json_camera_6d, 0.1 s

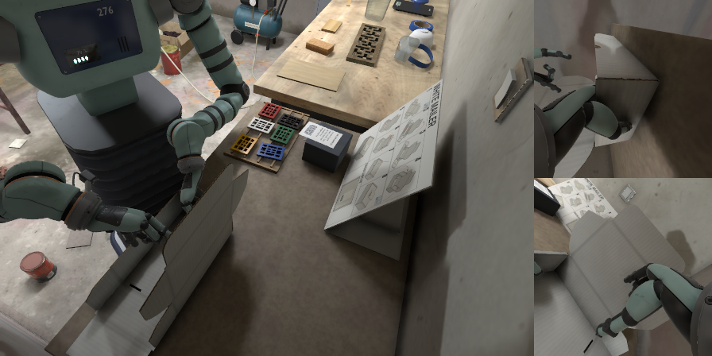R -207 119 556, 31 68 66, 94 -11 -33, 58, tips 14 -9 103, 13 86 105, 5 37 62. L -151 92 756, 51 74 44, 33 -64 69, 5, tips 9 -33 102, 17 -49 104, 3 -51 104. Base. Camera 665, 6 -66 -75
{"right": {"position": [-0.207, 0.119, 0.556], "rotation": [0.156, -0.724, 0.672, 0.936, -0.109, -0.334], "gripper": 0.058, "thumb": [0.014, -0.009, 0.103], "index": [0.013, 0.086, 0.105], "middle": [0.005, 0.037, 0.062]}, "left": {"position": [-0.151, 0.092, 0.756], "rotation": [-0.795, 0.207, 0.570, 0.330, -0.640, 0.694], "gripper": 0.005, "thumb": [0.009, -0.033, 0.102], "index": [0.017, -0.049, 0.104], "middle": [0.003, -0.051, 0.104]}, "base": [0.000, 0.000, 0.000]}

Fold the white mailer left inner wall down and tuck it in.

{"right": {"position": [-0.208, 0.124, 0.557], "rotation": [0.085, -0.731, 0.677, 0.959, -0.123, -0.254], "gripper": 0.061, "thumb": [0.013, -0.010, 0.103], "index": [0.013, 0.090, 0.104], "middle": [0.005, 0.037, 0.063]}, "left": {"position": [-0.142, 0.080, 0.766], "rotation": [-0.793, 0.214, 0.570, 0.329, -0.637, 0.697], "gripper": 0.000, "thumb": [0.014, -0.046, 0.097], "index": [0.017, -0.042, 0.101], "middle": [0.003, -0.045, 0.102]}, "base": [0.000, 0.000, 0.000]}
